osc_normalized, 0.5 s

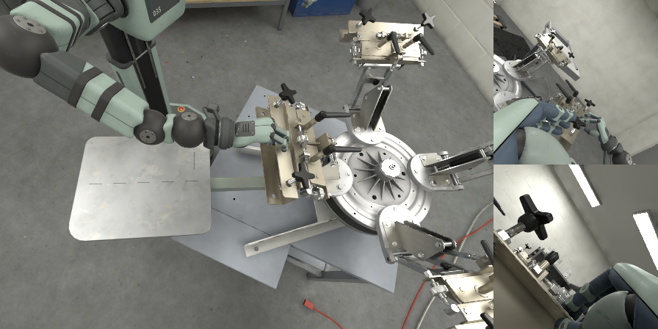R 657 -243 252, 66 40 -64, 55 33 77, 5, tips 12 27 103, 17 43 106, 4 46 104, -12 46 104. L 498 58 402, -25 -97 7, -92 25 30, 81, tips 13 10 103, 18 -89 104, 3 -89 105, -11 -90 102. Camera 686 -550 723, -12 41 -90, 85 51 12

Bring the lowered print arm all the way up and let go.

[-0.264, -0.188, 0.109, 0.000, 0.000, -0.001, -0.06, 0.000, -0.119, 0.010, -0.001, 0.119, -0.006, 0.000, 0.119, 0.006, 0.009, 0.114, -0.009, 0.000, -0.001, -0.001, 0.000, 0.000, -0.001, -1.00, 0.000, 0.000, 0.000, 0.000, 0.000, 0.000, 0.000, 0.000, 0.000, 0.000, 0.000, 0.000]
